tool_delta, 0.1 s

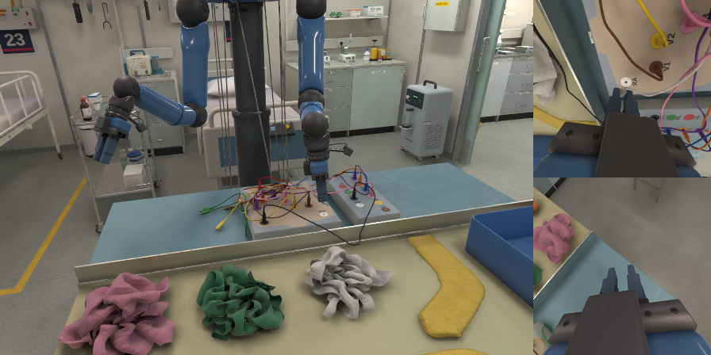R -496 376 972, -30 80 -52, -86 0 50, 21. L 153 518 961, 12 99 -7, 12 6 99, 10. Base. Camera 630, -1 42 91, 100 3 0

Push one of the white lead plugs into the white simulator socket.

R500500500 L496501501500518495490 B500500500
